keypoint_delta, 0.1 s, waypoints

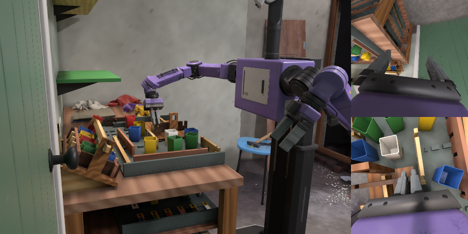R -94 368 1461, 17 86 -48, -94 0 -35, 13. L 310 260 837, -57 82 5, -8 0 -100, 94. Base. Camera 470, 0 23 97, 100 -1 0

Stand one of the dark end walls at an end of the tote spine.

R501521500494500499505500503 L501500500500500500498500500 B500500500
